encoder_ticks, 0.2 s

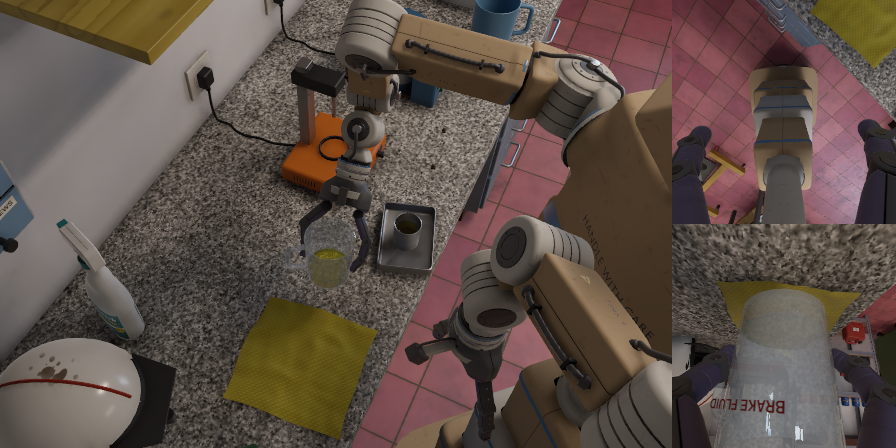R joints 104 32 147 105 70 -1 -4, 360 -362 130, 44 55 -71, -80 60 -3, 76, tips 0 -48 146, 0 45 146. L joints 122 -11 -98 96 -71 30 -70, 285 -14 302, 0 0 -100, 0 -100 0, 126, tips 0 75 146, 0 -74 147. Torso joints 641. Camera 551 275 1150, -18 -56 -81, -95 31 0
3234,2412,3716,3245,2843,2037,1998,76,0,-48,146,0,45,146,3441,1919,932,3142,1235,2386,1254,126,0,75,146,0,-74,147,641

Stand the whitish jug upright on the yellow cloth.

3215,2289,3718,3224,2874,1980,2106,61,0,-25,143,0,12,140,3444,1919,935,3141,1234,2389,1254,126,0,75,146,0,-74,147,639
